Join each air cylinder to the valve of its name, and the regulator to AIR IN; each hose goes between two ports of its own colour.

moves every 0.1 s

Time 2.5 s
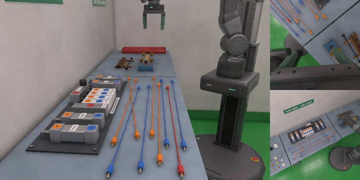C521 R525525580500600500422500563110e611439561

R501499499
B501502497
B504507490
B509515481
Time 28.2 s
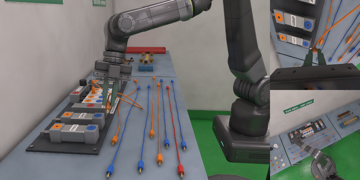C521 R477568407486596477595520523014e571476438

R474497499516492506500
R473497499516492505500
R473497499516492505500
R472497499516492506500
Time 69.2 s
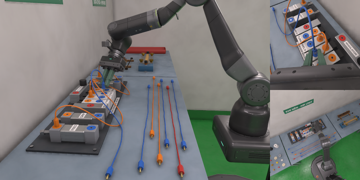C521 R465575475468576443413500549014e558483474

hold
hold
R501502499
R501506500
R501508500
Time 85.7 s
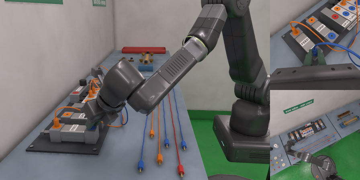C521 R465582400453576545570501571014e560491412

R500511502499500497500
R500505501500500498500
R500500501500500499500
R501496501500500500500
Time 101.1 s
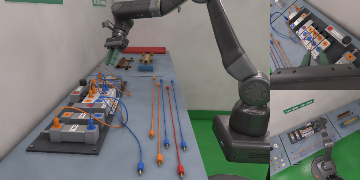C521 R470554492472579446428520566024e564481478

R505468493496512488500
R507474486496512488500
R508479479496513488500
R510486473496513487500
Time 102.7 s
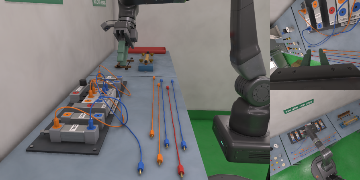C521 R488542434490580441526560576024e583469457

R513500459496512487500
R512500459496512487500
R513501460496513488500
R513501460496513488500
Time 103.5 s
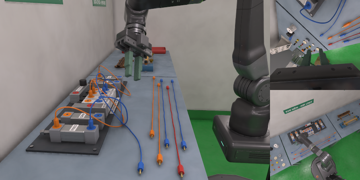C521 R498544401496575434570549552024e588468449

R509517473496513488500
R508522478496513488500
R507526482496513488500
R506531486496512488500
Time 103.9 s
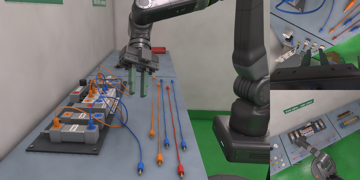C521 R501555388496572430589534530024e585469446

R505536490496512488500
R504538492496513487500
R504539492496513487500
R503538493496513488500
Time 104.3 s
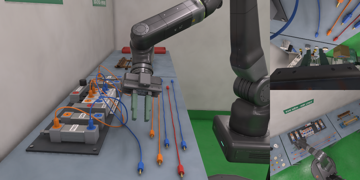C521 R503572384496568427598517511024e577473442

R502535493496513488500
R501527494496511490500
R501517496497508493500
R501508498499504496500
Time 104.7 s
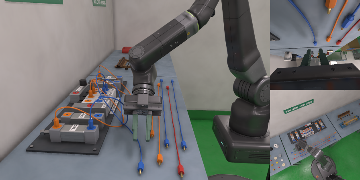C521 R503584381494565424600502494024e569477440

hold
R501500500
R501499501500500500500
hold
R501501497
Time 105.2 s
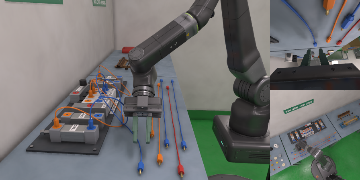C521 R503585381494565424600500492024e569477439

R500505490
R500510483
R500513478
R499513480
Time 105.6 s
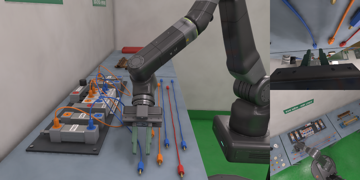C521 R503590373494565424600500493024e566479435

R500512486
R500510492499500500500
R501508495
R501505498
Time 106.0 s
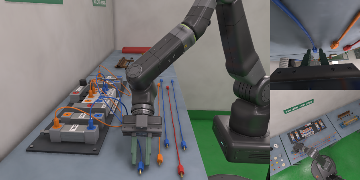C521 R503595369495564424600500493024e562482432

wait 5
R501499501
hold
hold
R501499501500500500476
hold
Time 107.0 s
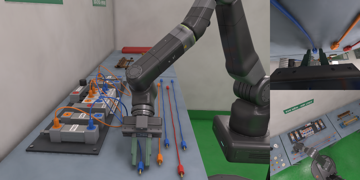C521 R503595369495564424600500493024e562483432

hold
hold
hold
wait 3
R501490504501500501500
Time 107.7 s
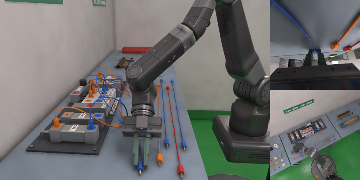C521 R503595369495565424600500493014e562483432

R501481507503499502500
R500472510507497503500
R498466512510496503500
R495463514512495504500
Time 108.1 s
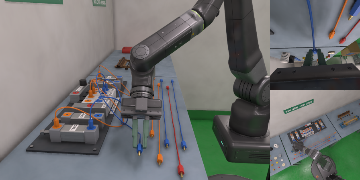C521 R502582374495573432600505498014e571477434

R493465515513494505500
R491466516515493506500
R490466517516493506500
R490467516516493506500
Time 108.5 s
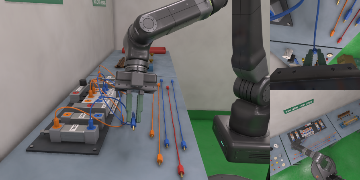C521 R497567381494586449599512510014e579473436

R490467517516493506500
R488470519516493506500
R487472520515493506500
R485476522516493506500
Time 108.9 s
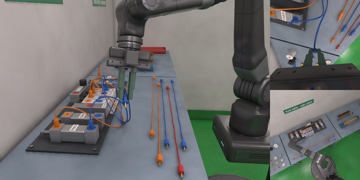C521 R493555388491594468596517523014e582472436

R484479524516493506500
R482483526516493506500
R480485529516493506500
R479489531516493506500
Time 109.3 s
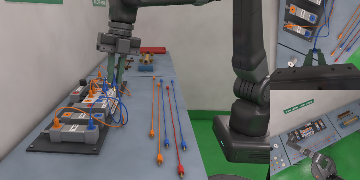C521 R483546401484598493590518539014e579473435

R477492532516493506500
R476493533516493506500
R476495534516493506500
R478498532516493506500
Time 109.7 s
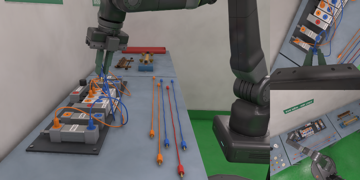C521 R472544415475596514584514552014e574475434

R480502527516493506500
R486510519516493507500
R492519512516493507500
R498527504515493506500
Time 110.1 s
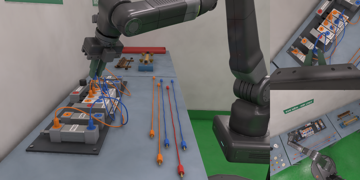C521 R466551423463587534576507564014e572477433

R501534499514494506500
R503537498512495505500
R503536498509496504500
R503534499506497502500
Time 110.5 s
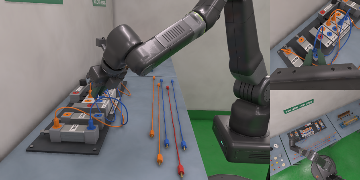C521 R467567422455577545571501570014e569480428

R503530500504498501500
R503521500
R502512501
R502505501
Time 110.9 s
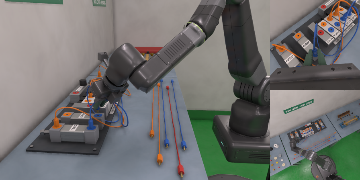C521 R467576421454576546571499571014e565483425

hold
hold
hold
hold
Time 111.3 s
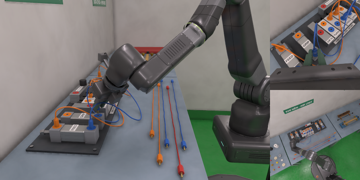C521 R467576421454576546571500571014e565483425

hold
hold
hold
hold
R500502501
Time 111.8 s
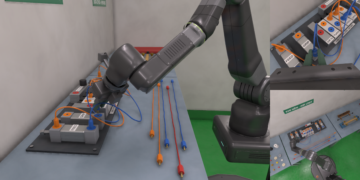C521 R467576421454576546571500571014e565483425

R500506501
R501508501
R501507501
R501505501
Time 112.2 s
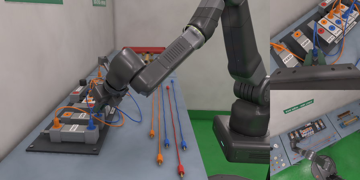C521 R467578421454576546571500571014e564484424

hold
hold
R501506501499500500500
R500511501498500499500
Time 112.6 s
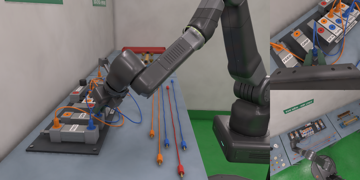C521 R467579421454576546571500571014e564484424

R500514502
R500516502498500498500
R500518502498500497500
R499519502
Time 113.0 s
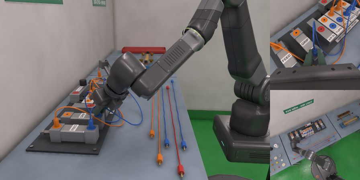C521 R467581421454576545570501571014e562485424

hold
R499518502
hold
R499516502
R500510502498500497500
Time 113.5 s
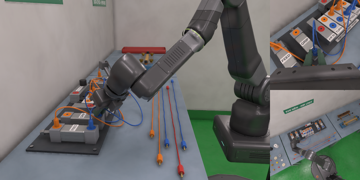C521 R467582421454576545571501571014e562485423

R500504502499500498500
R500499501500500499500
R500495501501500500500
hold
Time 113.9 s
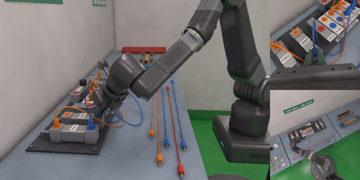C521 R467582421455577546571499571014e563485424

hold
R501494501500500501510
hold
hold
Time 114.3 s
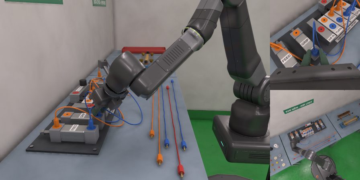C521 R467580421454577545571500571024e563484424

R501498501
R500500500
R502494499
R505487497
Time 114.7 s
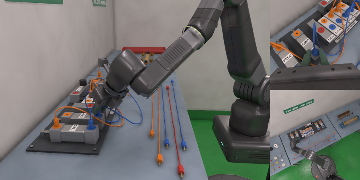C521 R467579421454576546571500571024e564484424

R508477494496502499500
R509468492492504497500
R509464493488506496500
R509465493485507495500
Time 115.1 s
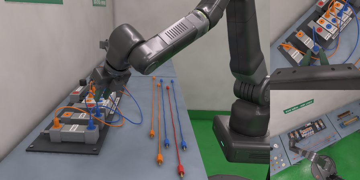C521 R471565417461584537575506565024e570479427

R509465494483507494500
R509467496483507494500
R513473499483507494500
R518480501484508494500
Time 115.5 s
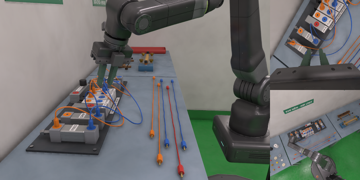C521 R475553415471594520582514556024e576475433

R525487505484508494500
R530494508483507494500
R534499510483507494500
R536502511484508494500
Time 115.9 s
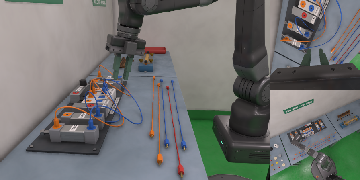C521 R487550418481598498589518542024e585470442

R536505511484508494500
R534507510483507494500
R530511509483507494500
R526515507484507493500
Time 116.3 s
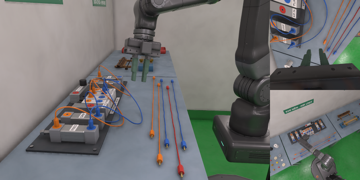C521 R502554422488596475595519526024e596466449

R522520505484507493500
R518523504483508494500
R515527503483508494500
R512531502484507494500
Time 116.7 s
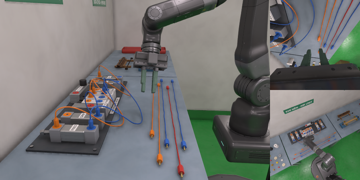C521 R511566424493586450599513509024e595466453

R510534501484507494500
R509534501484507494500
R507531499484507494500
R504526496484507494500
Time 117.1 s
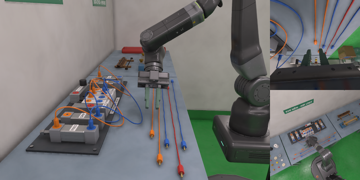C521 R514580424494572431600504496024e584469455

R502518496487506496500
R501511497492504497500
R501504498
R501501499499500500500
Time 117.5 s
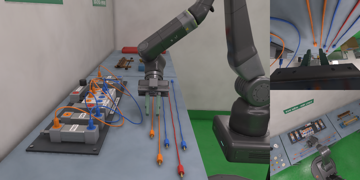C521 R514585423493565424600500490024e575472457

hold
hold
R501499500
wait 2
R501500499
hold
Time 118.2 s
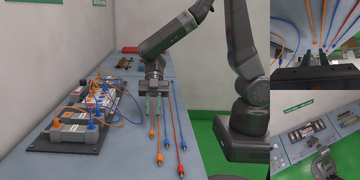C521 R514585422493564424600500490024e575472457

hold
hold
R500503493
R499507485500499500500
R498510480
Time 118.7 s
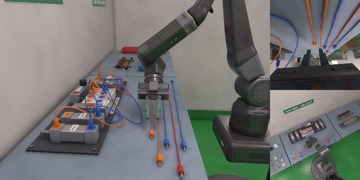C521 R514587418493564424600500491024e574473456

R498512478
R499512481
R500512488500499500500
R500509493
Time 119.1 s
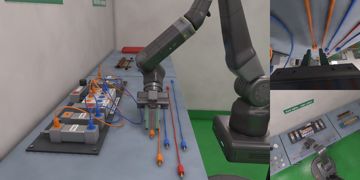C521 R513593411494564424600500492024e569476453

R500507496
hold
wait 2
R501500500500500500476
hold
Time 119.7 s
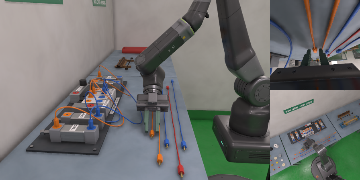C521 R513594410494564424600500492024e567477452

hold
hold
hold
hold
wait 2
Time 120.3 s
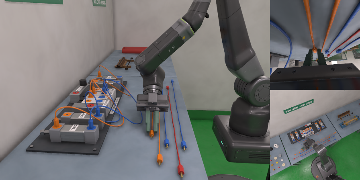C521 R513594410494564424600500492014e567477452

R500490503502500500500
R500480506504500501500
R498470509507499502500
R494463512510498501500
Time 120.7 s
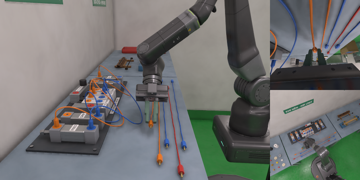C521 R512584413494570429600502493014e575473452

R489459513513497501500
R484458514515496502500
R481458514517496503500
R479458515518496503500
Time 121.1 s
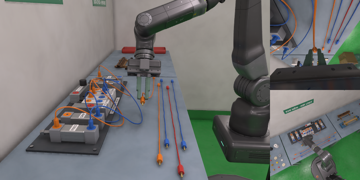C521 R504566419495585448600506500014e587468451

R477460515518496503500
R475464516518497502500
R473469518518497502500
R470473520518496503500
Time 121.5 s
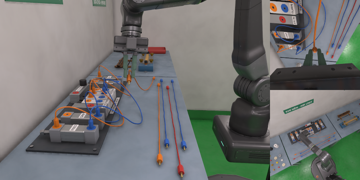C521 R492550427494596473599508508014e586469449

R467477522518496503500
R465481524518496502500
R462486526518496503500
R460490527518496503500
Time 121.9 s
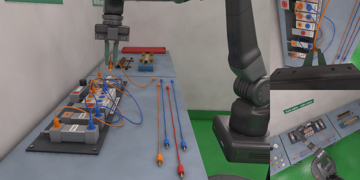C521 R476543438491600499598509516014e574473446

R458493528518496503500
R457495529518496503500
R458498528518496503500
R462502525518496503500
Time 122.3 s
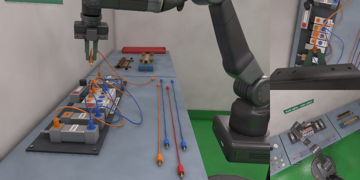C521 R457541450487596526597507524014e558483442

R471512519518496503500
R481523512518496503500
R492534504518496503500
R499542498517496503500
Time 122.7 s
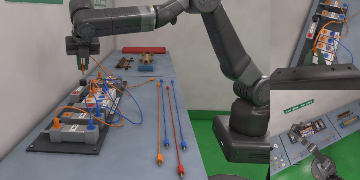C521 R449553454481585550595503531014e550489438

R503544497514496502500
R504542498510497501500
R505537499506499501500
R506530499503499501500
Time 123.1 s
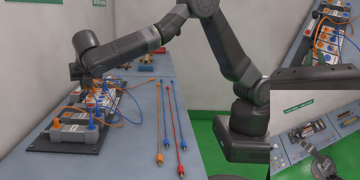C521 R450571453478577560594500534014e548493433

R506521500
R504512501501500500500
R503505501
R502501500
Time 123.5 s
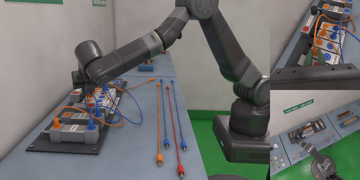C521 R452576453478576561594500535014e547494432

hold
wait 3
R501499502
hold
hold
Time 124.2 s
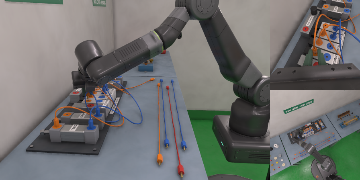C521 R452576453478576561594500535014e547494432

hold
R501502500
R501506500
R501508500
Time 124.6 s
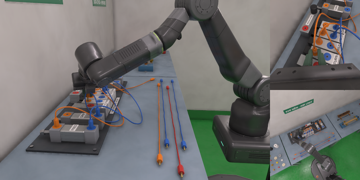C521 R452577453478576561594500535014e546494432

R501507500
R501504501
R501503501
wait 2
R501507501498500499500
